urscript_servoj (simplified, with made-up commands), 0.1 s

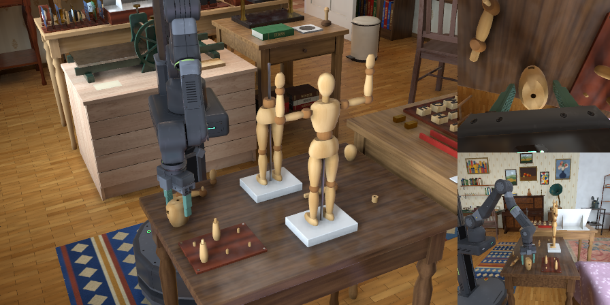R joints 6 58 80 0 42 -127, 593 -126 795, 0 0 -100, 86 51 0, 71. Torso joints 466. Base. Camera 1894 -256 1638, -87 19 -46, 24 97 -5
servoj([0.1129, 1.0122, 1.3965, -0.0025, 0.7325, -2.2119])
rq_move(91)
set_torso([0.466])
set_base([0.000, 0.000, 0.0000])

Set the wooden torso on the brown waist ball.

servoj([0.1131, 1.0118, 1.3971, -0.0025, 0.7311, -2.2120])
rq_move(151)
set_base([0.000, 0.000, -0.0001])
